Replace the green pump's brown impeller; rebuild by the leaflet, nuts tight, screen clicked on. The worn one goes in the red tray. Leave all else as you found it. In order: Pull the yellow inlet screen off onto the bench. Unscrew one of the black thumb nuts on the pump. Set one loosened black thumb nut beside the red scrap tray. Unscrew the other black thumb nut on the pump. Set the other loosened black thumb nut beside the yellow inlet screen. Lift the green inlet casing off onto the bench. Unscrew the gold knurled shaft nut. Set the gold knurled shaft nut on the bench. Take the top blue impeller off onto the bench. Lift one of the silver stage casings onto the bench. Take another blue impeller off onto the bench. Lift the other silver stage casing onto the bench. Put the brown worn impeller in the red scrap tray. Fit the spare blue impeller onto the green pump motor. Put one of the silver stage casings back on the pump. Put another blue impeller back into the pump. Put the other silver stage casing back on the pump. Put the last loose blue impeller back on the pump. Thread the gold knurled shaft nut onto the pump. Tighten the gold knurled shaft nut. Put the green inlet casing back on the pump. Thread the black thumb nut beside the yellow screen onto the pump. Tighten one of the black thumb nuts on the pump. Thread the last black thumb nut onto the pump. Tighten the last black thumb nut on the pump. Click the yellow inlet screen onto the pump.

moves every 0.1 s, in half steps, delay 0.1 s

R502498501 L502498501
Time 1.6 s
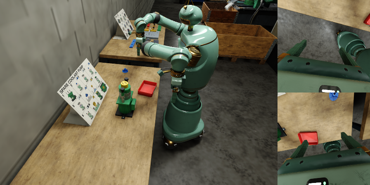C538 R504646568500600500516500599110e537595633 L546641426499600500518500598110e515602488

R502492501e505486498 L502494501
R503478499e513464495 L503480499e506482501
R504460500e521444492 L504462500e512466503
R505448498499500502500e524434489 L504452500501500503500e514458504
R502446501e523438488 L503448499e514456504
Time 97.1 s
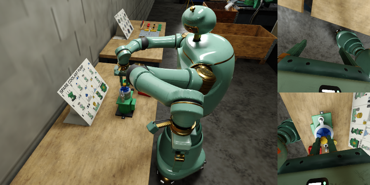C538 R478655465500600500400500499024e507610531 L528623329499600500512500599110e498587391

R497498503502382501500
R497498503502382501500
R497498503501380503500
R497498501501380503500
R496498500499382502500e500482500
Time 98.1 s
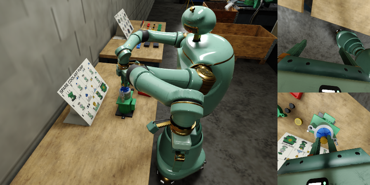C538 R479655466501600500563500422024e507597532 L528623329499600500512500599110e498587391

R496496498499380502500
R497496497499380502500e502488496
R497496497499382502500
R497496497499382502500
R499496497499380502500
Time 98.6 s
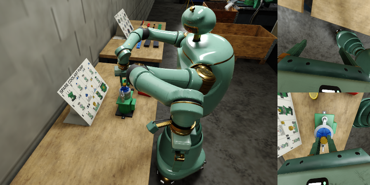C538 R478655466501600500597499523024e508593531 L528623329499600500512500599110e498587391

R499496497500380500500
R499496497500380500500
R499496497500382500500
R501496498500382500500
R501496498500384500500
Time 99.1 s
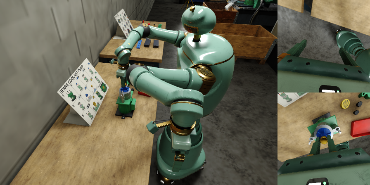C538 R478655466500600500522500598024e509589530 L528623329499600500512500599110e498587391

R500496500500406500500
R500496500500432500500
R500496500500464500500
hold
hold
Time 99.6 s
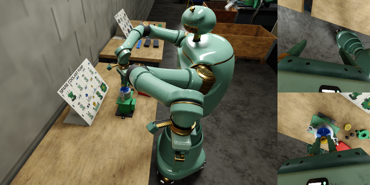C538 R478655466500600500449500586024e509587530 L528623328499600500512500599110e498587391

R500496500500500500513
hold
hold
hold
R502500501500506500500
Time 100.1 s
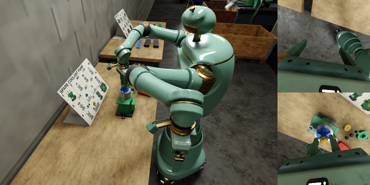C538 R478655466500600500448500586037e509587530 L528623328499600500512500599110e498587391

R502500501500534500500e498512506
R502500501500566500500
R502500501500594500500
R500498500500612500500
R500500500500618500500
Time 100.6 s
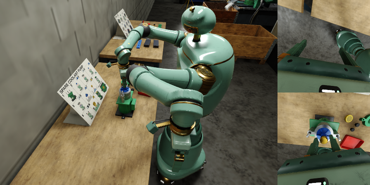C538 R478655466500600500491500600037e509589530 L527623329499600500512500599110e498587391

R502500501500618500500
R502498501497618501500
R502498501499618502500
R502500501500618500500
R501500498500618500500e497522503
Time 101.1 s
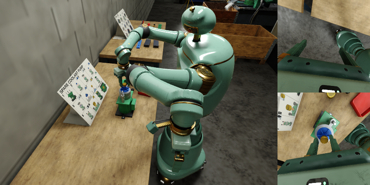C538 R478655466500600500586500551037e508591531 L528623329499600500512500599110e498587391

R500500500500618500500
R502500501500618500500
R502498501499618502500
R500498500499618502500
R502500501500618500500
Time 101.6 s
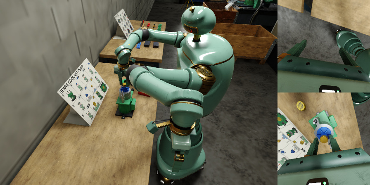C538 R478655466500600500584500445037e507596532 L527623328499600500512500599110e498587391

R500500500500618500500
R502500501500618500500
R502500501500618500500e498524499
R502500501500618500500
R500500500500616500500
